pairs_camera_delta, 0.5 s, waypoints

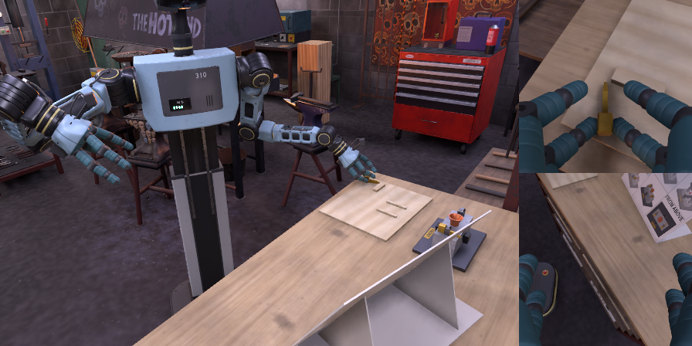R -291 -25 784, 76 51 42, 27 34 -90, 112, tips 19 -66 131, 19 66 131, -19 66 131, -19 -66 131. L 413 9 1409, 74 67 2, -37 43 -82, 30, tips 19 23 131, 19 -23 131, -19 -13 129, -19 12 129. Base. Camera 705, -5 -89 -45

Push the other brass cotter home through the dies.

R: position x=+0 y=+0 z=+0 | L: position x=+31 y=-7 z=-88 rotation rx=+0.2 ry=+2.7 rz=+1.4 grip=-1 thumb thumb_x=+0 thumb_y=+0 thumb_z=+0 index index_x=+0 index_y=+0 index_z=+1 middle middle_x=+0 middle_y=+11 middle_z=-5 ring ring_x=+0 ring_y=-11 ring_z=-5 | base forward=+0 left=+0 turn_left=+0.0
